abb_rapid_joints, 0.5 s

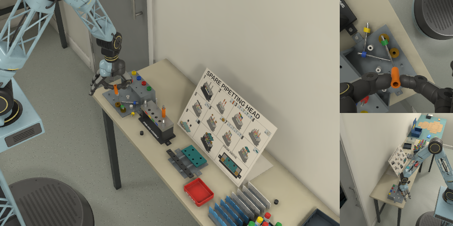R joints 17 31 23 128 -28 26 -117, 563 26 94, 1 0 -100, -83 56 -1, 10, tips 0 -19 157, 30 107 170, 0 14 160, -30 107 170. Torso joints 518. Base. Camera -86 -1351 1509, 39 57 -72, 82 -57 0
MoveAbsJ [17.0,30.8,23.3,127.7,-27.8,26.0,-117.1], vmax, fine, tool0;
g_MoveTo 9.6;
Set_thumb [0.0,-19.0,156.8];
Set_index [30.3,107.0,170.2];
Set_middle [0.0,13.9,159.5];
Set_ring [-30.3,106.7,169.9];
Set_torso [518.4];
Set_base [0.0,0.0,0.0];

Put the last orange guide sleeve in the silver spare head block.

MoveAbsJ [30.4,24.5,29.5,121.1,-19.3,38.6,-133.7], vmax, fine, tool0;
g_MoveTo 0.0;
Set_thumb [0.0,-13.1,154.2];
Set_index [30.3,98.3,175.3];
Set_middle [0.0,4.0,154.1];
Set_ring [-30.3,96.3,175.5];
